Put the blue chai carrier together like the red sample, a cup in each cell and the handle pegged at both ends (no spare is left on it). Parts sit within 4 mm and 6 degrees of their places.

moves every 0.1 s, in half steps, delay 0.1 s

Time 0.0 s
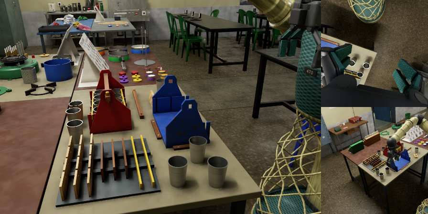C524 R596545424500600501527501404112e558474538

hold
B500500504
B500500516
B500500532
R503500495 B500500546
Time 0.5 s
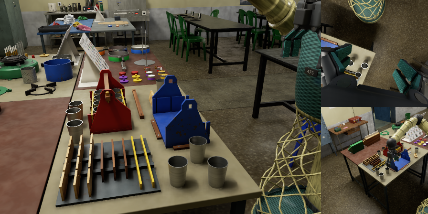C524 R600544421500600500530500405112e558474535

B500500556
B500500564
R502500500 B500500569
B500500569
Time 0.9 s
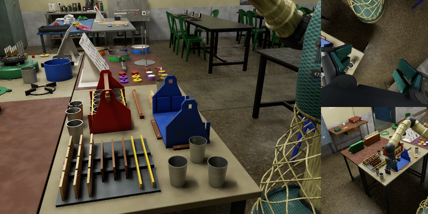C524 R618544405500600500547500412112e556474511

B500500565
B500500558
B500500547
B500500534
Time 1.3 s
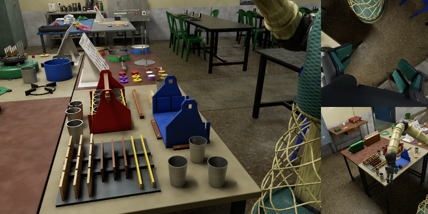C524 R640545392499600500563501422112e560474484

R498500500 B500500519
R497500503 B504500506
B514500500
R496500499 B528500499
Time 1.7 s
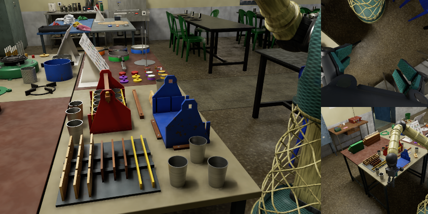C524 R646544389499600500566501425112e562474475

B541500499
B549500499
B554500500
B554500500
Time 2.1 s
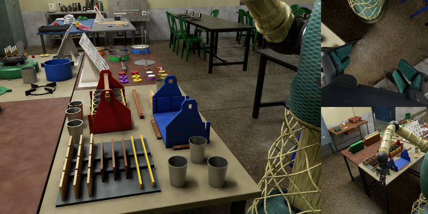C524 R631545376500600500566501425112e549474464

B550500500
B541500500
B529500500
B515500500
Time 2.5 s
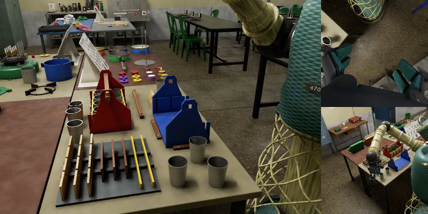C524 R615545363500600501566501425112e533474450

B504500495
B500500483
B500500468
R494500501 B499500455
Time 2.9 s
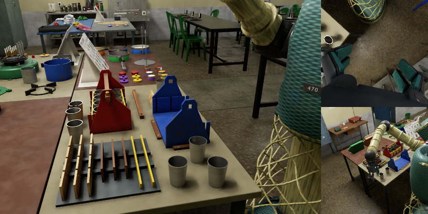C524 R610544364499600500564501423112e529474450

B499500444
B499500436
B499500431
R498500500 B500500428
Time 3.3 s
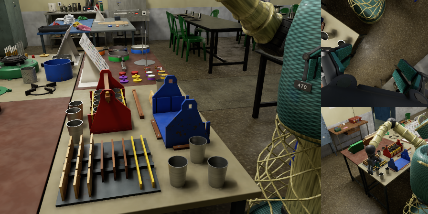C524 R589544376500600500549501413112e525474473

B500500430
B500500435
R504500499 B500500442
B500500452
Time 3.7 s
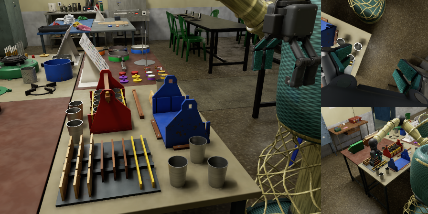C524 R567544394500600500530500405112e525474503

B500500465
R501500498 B500500479
hold
R503500495
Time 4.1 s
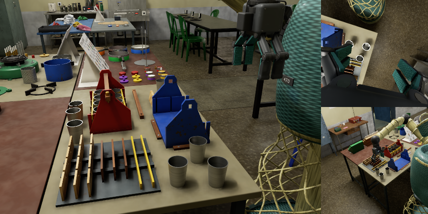C524 R559544403500600500521500402112e528474518

hold
hold
hold
R479510505500504500460
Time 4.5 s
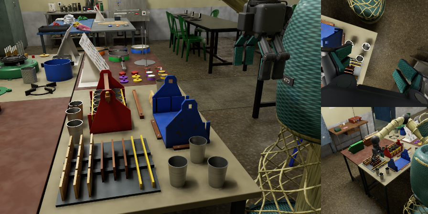C524 R559545403500600500521500402112e528474518

R451524510500510500460
R422538519500518500460
R403546523500528500460
R395550525500534500460
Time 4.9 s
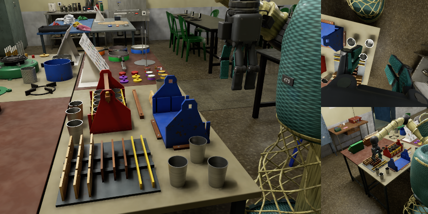C524 R547551405500600501510501401062e525477522

R393550526500540500462
R393552526500544502500
R391552526500548502500
R393550526500552502500
